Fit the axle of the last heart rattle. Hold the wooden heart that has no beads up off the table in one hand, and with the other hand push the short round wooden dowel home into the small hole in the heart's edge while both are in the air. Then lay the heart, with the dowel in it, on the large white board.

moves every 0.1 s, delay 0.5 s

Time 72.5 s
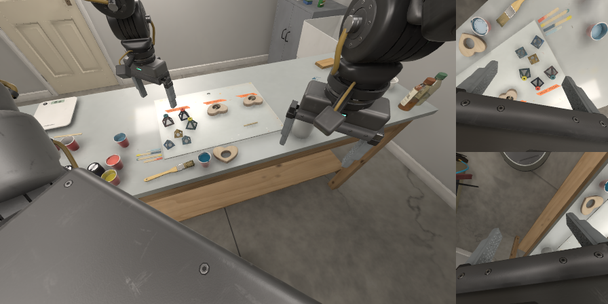C553 R544572300500600500411500545110e579471252 L446591366500600500411500545110e407492325

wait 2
L498499500
L495498501500499499500
L492497502500497498500
L488496503501496496500
L485495504501496496500
L481495504501495495500e480503488
L479494504500495494500e478504486
L478495503501494492500e473508484
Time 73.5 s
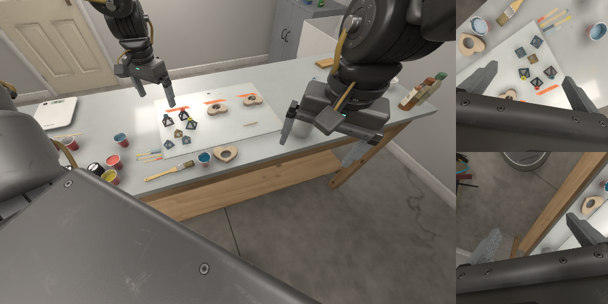C553 R544572300500600500411500545110e579471252 L444590366501600500410501544110e404493324

L477497503501494491500
L476499502500494490500
L475502501500494489500
L477504501500494488500e468523482
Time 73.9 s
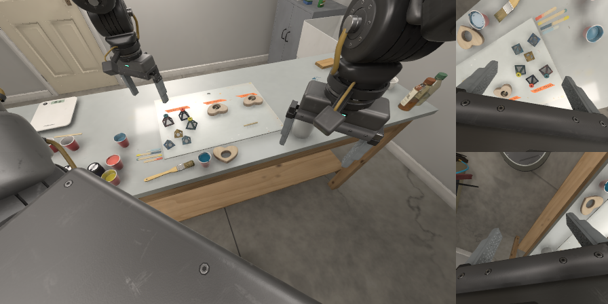C553 R544572300500600500411500545110e579471252 L437588368508600501408507538110e396494319

L480508499499494487500e469526483
L483511499499495485500e470532485
L488515499499496484500
L494519499499498483500
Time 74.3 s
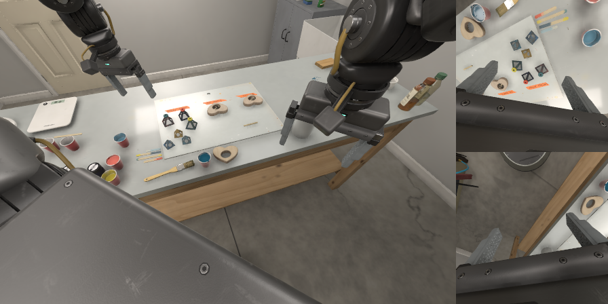C553 R544572300500600500411500545110e579471252 L427588369522598503407520530110e383501313

L501522499499499482500e478549494
L508524500499501482500e482550497
L517524502499503481500e488553503
L526524503500505481500e494554508
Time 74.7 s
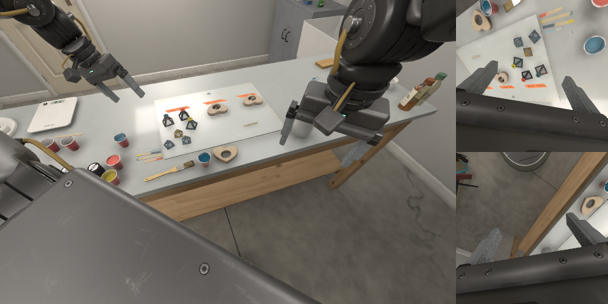C553 R544572300500600500411500545110e579471252 L420592369541591504411539523110e371514306

L536523504500507481500e501555515
L545520505500509481500
L552517506501510482500e515547525
L559512506502512483500e523542528
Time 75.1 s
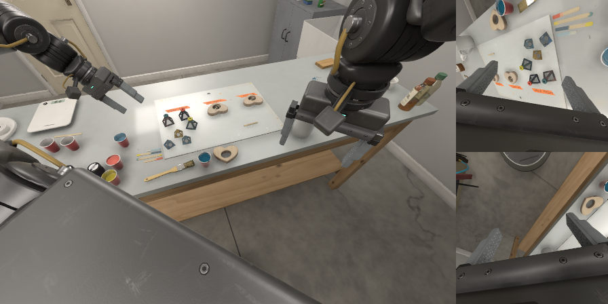C553 R544572300500600500411500545110e579471252 L423601369563578503424561523110e364534305

L565504506503514484500e530535533
L569500504504516485500e536528538
L572494503506517486500e541521540
L573489501507518488500e546513540
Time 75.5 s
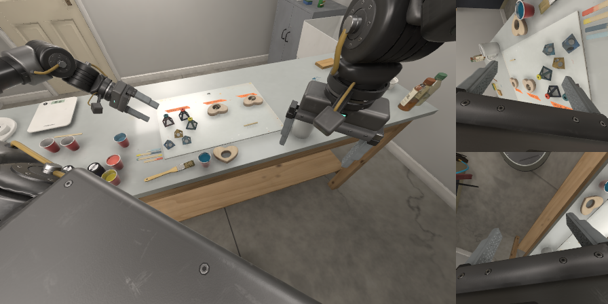C553 R544572300500600500411500545110e579471252 L439610371581558494446578531110e366555313

L573485499507518491500e550503540
L573484497508518494500e555496542
L572487495508518498500e560486539
L568495494508517503500e565481536
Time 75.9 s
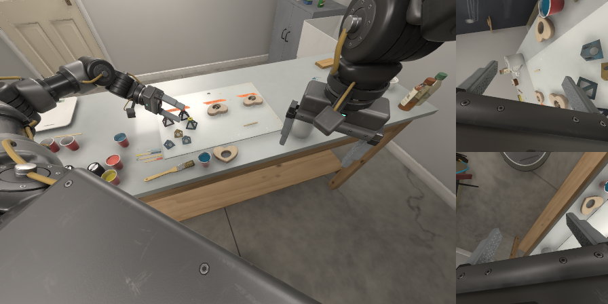C553 R544572300500600500411500545110e579471252 L466610373589541478472585544110e380567327

L563503495508515508500e568476531
L554512497509512513500e568474525
L544517501510510517500e568471519
L535519504511508519500e565470512
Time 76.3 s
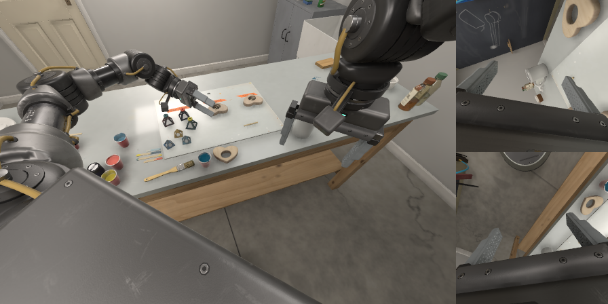C553 R544572300500600500411500545110e579471252 L495605372584536460493582557110e402566344

R500500499 L528517507513506520500e560470506
L521512511514504521500e557469502
L515508515515504520500e556468496
L510504518516503519500
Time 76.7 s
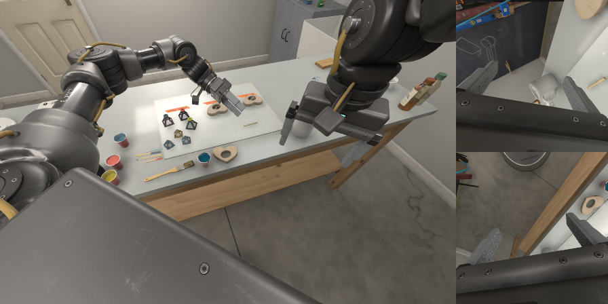C553 R544572300500600500411500545110e579471252 L517609371569553450493573568110e429556354

L506499520516502519500
L502495520516502518500
L499492520515501516500
L498489519514501515500
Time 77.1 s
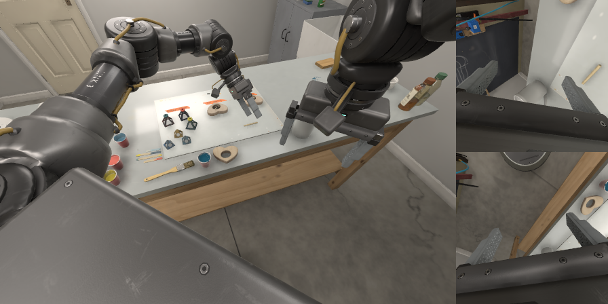C553 R544572300500600500411500545110e579471252 L527614375547577458480556580110e453544355

L496488518513500514500
L496487515512500512500
L495487514511499511500
L496488512509499509500
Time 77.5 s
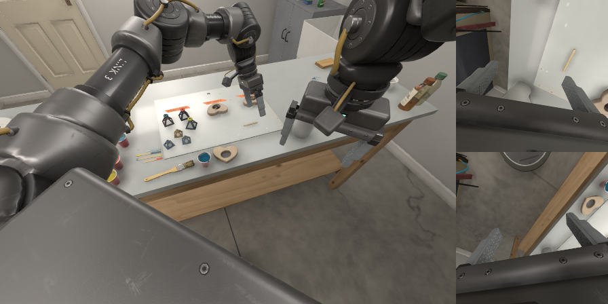C553 R544572300500600500411500545110e579471252 L528613383525594475472532591110e470534351

L497490510507500507500
L498492507505500505500
L499493505504500503500
hold
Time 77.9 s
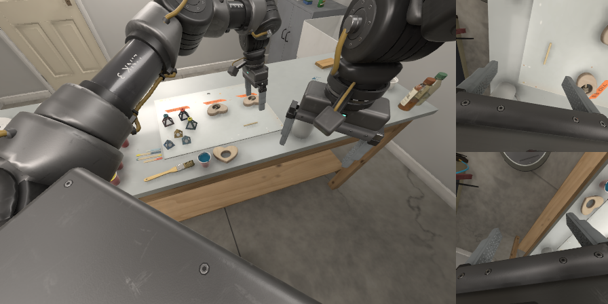C553 R544572300500600500411500545110e579471252 L526608390508599492468511594110e481528346

L499499500
Le500497499
hold
hold
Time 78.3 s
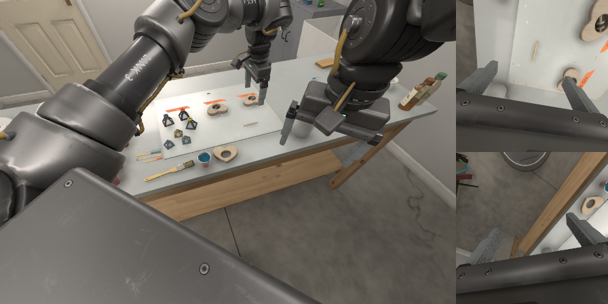C553 R544572300500600500411500545110e579471252 L525604393501600499467501594110e486526343

L501514501500500501460
L502530502500500501460
L504548503500500500460
L504556504500499500460
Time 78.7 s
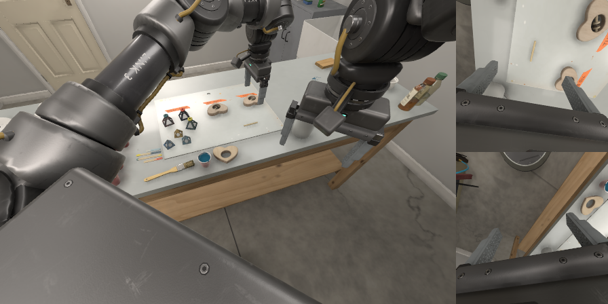C553 R544572300500600500411500545110e579471252 L525604393500600500467500594110e486525343

L503557503500500500460
L502549502500500500466
L502538501
L501528500
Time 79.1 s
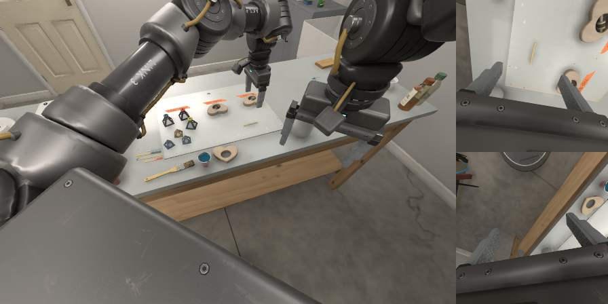C553 R544572300500600500411500545110e579471252 L526614394500600500467500594080e488533344

L501515500501500500500
hold
hold
hold
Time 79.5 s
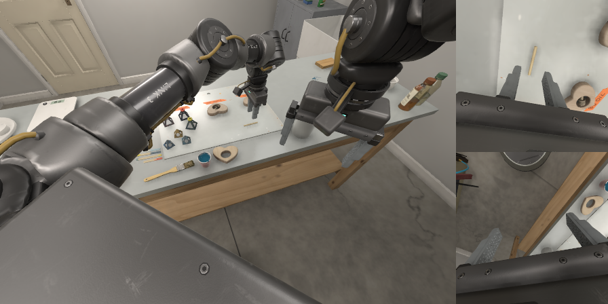C553 R544572300500600500411500545110e579471252 L527634395499600499466501594032e492548344

hold
L500508500
L500517501
L500520500
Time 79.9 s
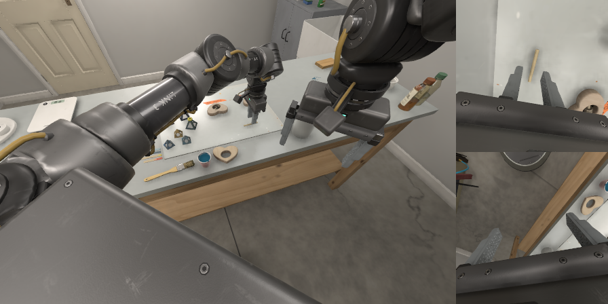C553 R544572300500600500411500545110e579471252 L527638395499600500467500594032e493551344

L500515501
L500508501
hold
hold
L500500499500500500468
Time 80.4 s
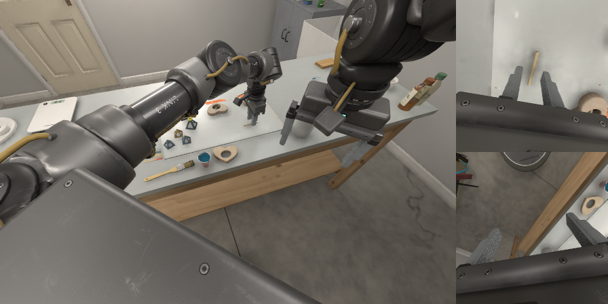C553 R544572300500600500411500545110e579471252 L527643395499600500467500594032e494556343

hold
hold
hold
hold
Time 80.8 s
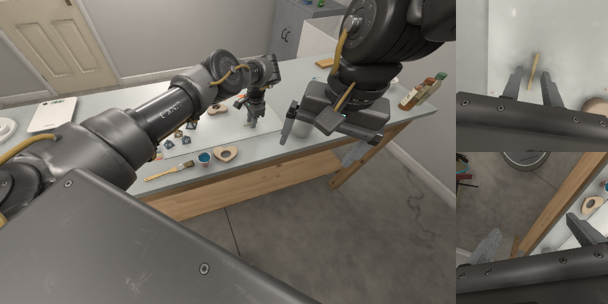C553 R544572300500600500411500545110e579471252 L527645395499600500467500594032e495558342

hold
hold
hold
R502507506499504505460 L501488499500502500500
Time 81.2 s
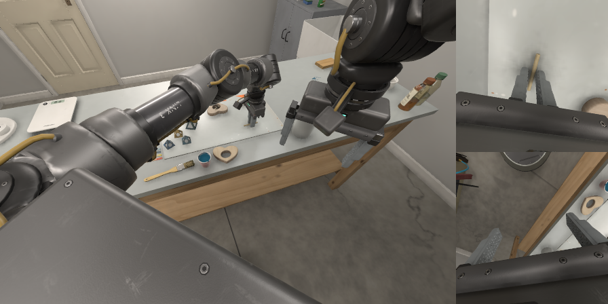C553 R544572300500600500411500545110e579471252 L527645395499600500467500594006e494558342

R505514512499509510460 L502475497500506500500
R508521518498514517460 L504464495500514500500
R509523522498518521460 L506462491500522500500e491468504
R509524523498520524460 L509462488500527500500e494470500
R508523523498521525460 L511464484500530501500e497471499
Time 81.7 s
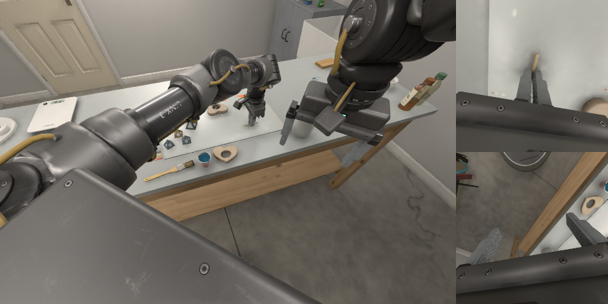C553 R544572301498600500411498546106e581472253 L528644395499600500467500594005e494557342

R507522522498521525473 L512470479499531501500e498471497
R506519522498522525500 L515471478500531500500e499470496
R506519521498521525500 L516479475499530500500e501474494
R506517522498522526500 L519482472500531500500e503476493
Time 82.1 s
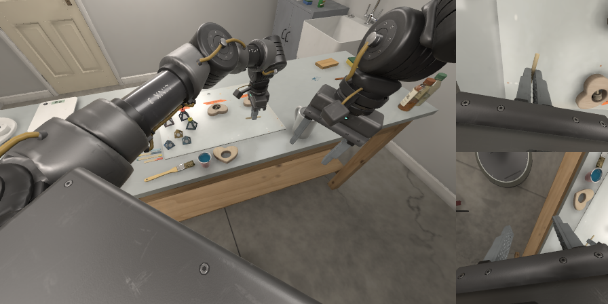C553 R547582309472596500427478565053e600486260 L530630392500600501493499600005e490544344

R507517522497521526500 L520487470500529500500e504484494
R508517522497522526500 L522489470500528500500e507489493
R509517522498522525500 L520492472499524500500
R509516522498521525500 L518493474499520500500
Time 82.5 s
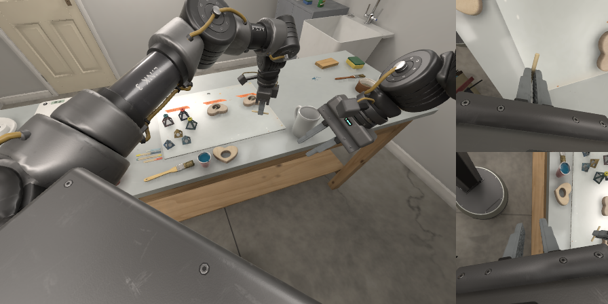C553 R549590318442581510461461583026e622506261 L536618384500600501536499593005e490532343

R510516523498521525500 L515494477500513500500
R510517523498522526500 L512495482500507500500
R511518524498522526500 L507497490
R512518526498522525500
